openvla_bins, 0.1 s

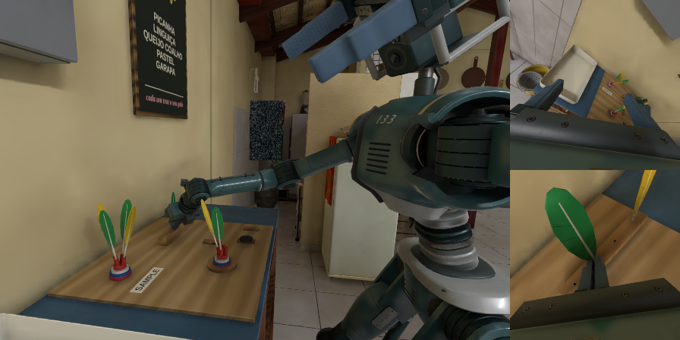R -279 189 912, -52 61 60, 71 -9 70, 3. L 51 -112 251, -82 52 23, -8 -51 86, 110. Base. Camera 396, 3 -99 -16

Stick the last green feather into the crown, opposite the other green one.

128 122 127 128 128 128 9 128 128 128 128 128 128 255 128 128 128
